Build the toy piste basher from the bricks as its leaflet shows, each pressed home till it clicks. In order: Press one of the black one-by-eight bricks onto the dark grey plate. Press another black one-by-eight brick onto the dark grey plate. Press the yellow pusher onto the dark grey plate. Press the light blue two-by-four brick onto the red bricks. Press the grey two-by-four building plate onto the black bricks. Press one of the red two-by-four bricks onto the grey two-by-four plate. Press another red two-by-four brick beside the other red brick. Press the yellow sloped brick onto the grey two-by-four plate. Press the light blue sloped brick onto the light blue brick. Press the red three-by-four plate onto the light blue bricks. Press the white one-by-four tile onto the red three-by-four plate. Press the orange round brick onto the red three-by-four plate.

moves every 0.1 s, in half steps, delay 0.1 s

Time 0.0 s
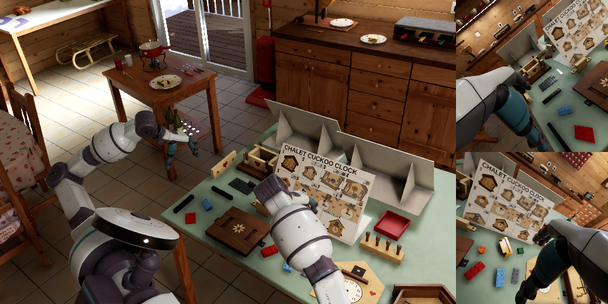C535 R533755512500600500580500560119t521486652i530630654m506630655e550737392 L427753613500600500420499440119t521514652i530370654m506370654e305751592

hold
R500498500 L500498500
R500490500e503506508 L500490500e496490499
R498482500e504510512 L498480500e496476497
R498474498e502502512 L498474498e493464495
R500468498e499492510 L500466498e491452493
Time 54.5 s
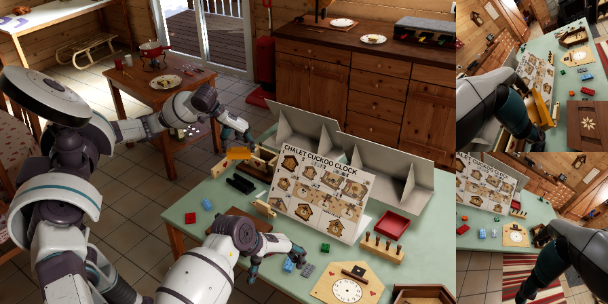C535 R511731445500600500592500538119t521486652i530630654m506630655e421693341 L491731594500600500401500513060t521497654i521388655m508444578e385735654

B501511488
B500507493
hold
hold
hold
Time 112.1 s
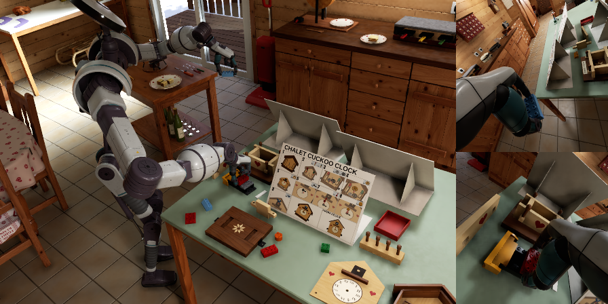C535 R489805641500600498573502569036t522519653i522596655m509555578e406714536 L478732779501600501401500516034t521476653i521399655m508444578e370721851

R500510500
R500514500
R500518500
R500520500
R500522500
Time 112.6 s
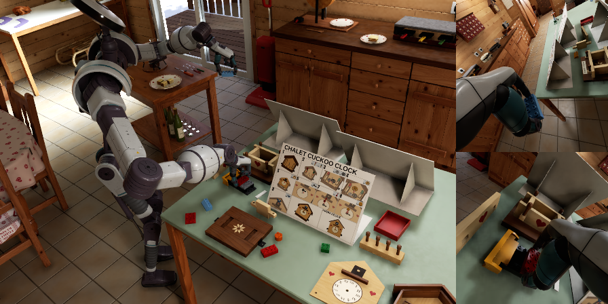C535 R489807641500600498573501569036t522518653i522595654m509555578e406715536 L477731779501600501401501516034t521476653i521399655m508444578e370721851

R500524500
hold
hold
R500522498
R498516498
R498508498
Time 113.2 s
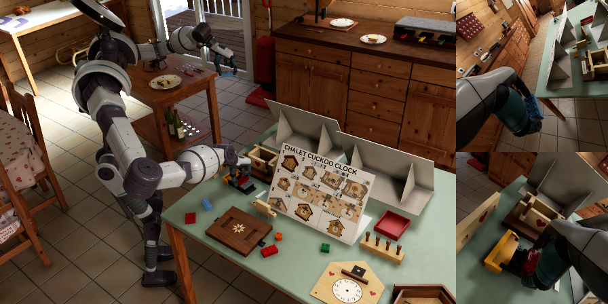C535 R489807641500600498573501569037t521518653i522594654m509555578e406715536 L477732779501600500401500516034t521476653i521399655m508444578e370721851

R500504498
R500500498
hold
R500500500
hold
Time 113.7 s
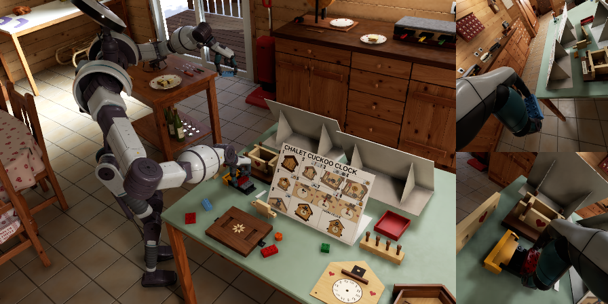C535 R489806641500600498573501569037t522518653i522595654m509555578e405715536 L478731779501600500401501516034t521476653i521399655m508444578e370721851

hold
Rt502530494i504473494
Rt501510499i501491499
Rt500499500i499500500
Ri500501500
hold
Rt501500500
Rt500498500i500502500
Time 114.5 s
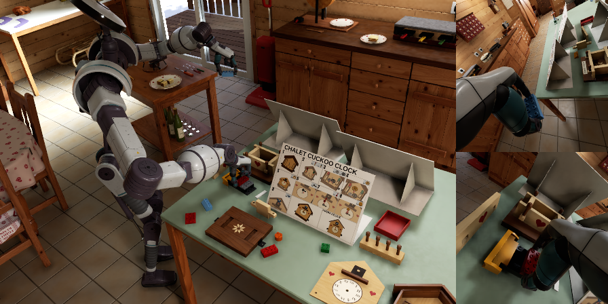C535 R489806641500600498573501569041t521515653i522597654m509555578e406715536 L478731779501600501401501516034t521476653i521399655m508444578e370721851

Rt500494500i500507500m500499504
Ri500508500m500499507
Rt500498500i500505500m500500507
R498500500t500501500m500500508
R498492500m500500507
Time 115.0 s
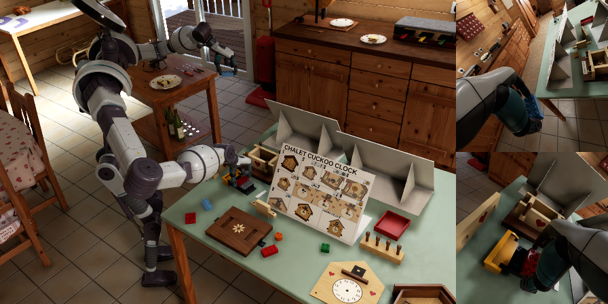C535 R489806641500600498573501569049t522510653i522604654m509555585e406715536 L478731779501600501401501516034t521476653i521399655m508444578e370721851

R500484500m500500506
R502476500t500501500i499499500
R500472498
R499468496500502500500
R503464490t500499500i500502500
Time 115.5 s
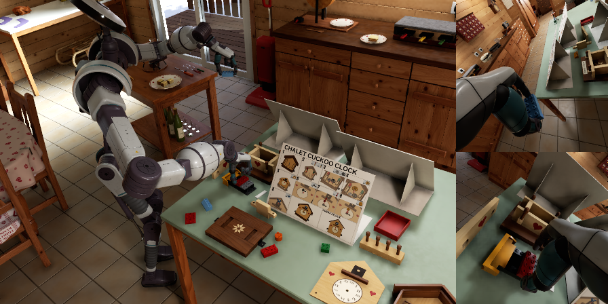C535 R489800641500600498573501568047t521512653i521603654m509555592e405712535 L478731779501600500401501516034t521476653i521399655m508444578e370721851

R508464467500504500500t500498500i500503500
R514468442500506500500
R517476417500508500500
R521480402500510500500
R524484394502510502500
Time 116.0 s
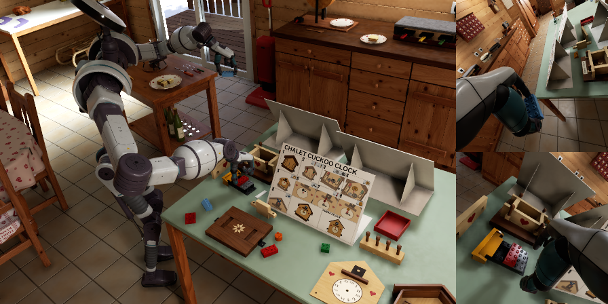C535 R492792627500600498576501565050t522510653i521606654m509555593e399705530 L478731779501600500401501516034t521476653i521399655m508444578e370721851

R524486394502510502500
R524488394500510500500
R522490394500510500500e470464484
R524490392500510500500e476464487
R524488392500510500500e476474489
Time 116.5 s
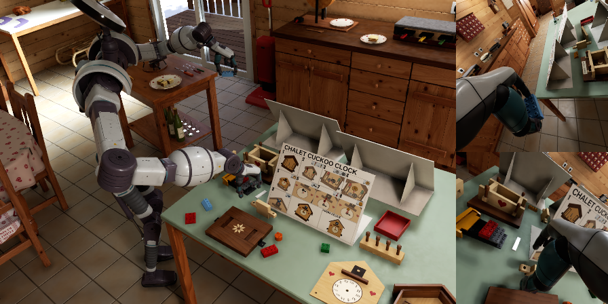C535 R499789598500600499582501557050t522510653i521606654m509555593e390695525 L478731779501600500401501516034t521476653i521399655m508444578e370721851

R522490392500510500500e477482491
R524490394500510500500e481484492 Lt504465490
R524488394498510500500
R522492394498510500500
R524488394500510498500
